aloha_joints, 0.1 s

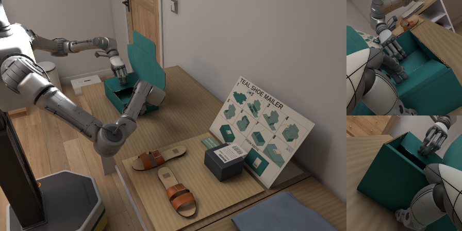R joints 36 45 -39 105 96 -64 -50, 557 -112 21, -1 25 -97, -8 97 25, 5, tips 17 39 133, 25 60 134, 7 61 134, -11 61 131. L joints 31 53 -32 119 91 -63 -34, 532 148 81, 2 -22 -97, -8 97 -22, 59, tips 13 -14 134, 25 -88 135, 6 -90 135, -11 -87 132. Torso joints 702. Base. Camera 163 -1292 857, 37 73 -57, 89 -45 0
[0.549, 0.921, -0.561, 2.082, 1.591, -1.103, -0.588, 0.57, 0.013, -0.014, 0.134, 0.025, -0.088, 0.135, 0.006, -0.090, 0.135, -0.011, -0.087, 0.132, 0.627, 0.787, -0.683, 1.841, 1.668, -1.123, -0.874, 0.05, 0.017, 0.039, 0.133, 0.025, 0.060, 0.134, 0.007, 0.061, 0.134, -0.011, 0.061, 0.131, 0.702, 0.000, 0.000, 0.000]

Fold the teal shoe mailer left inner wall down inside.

[0.578, 0.912, -0.618, 2.080, 1.518, -1.135, -0.540, 0.48, 0.012, -0.021, 0.134, 0.025, -0.084, 0.135, 0.006, -0.087, 0.135, -0.011, -0.083, 0.132, 0.611, 0.776, -0.684, 1.817, 1.678, -1.117, -0.907, 0.00, 0.019, 0.058, 0.126, 0.023, 0.052, 0.131, 0.007, 0.060, 0.133, -0.011, 0.059, 0.131, 0.700, 0.000, 0.000, 0.000]
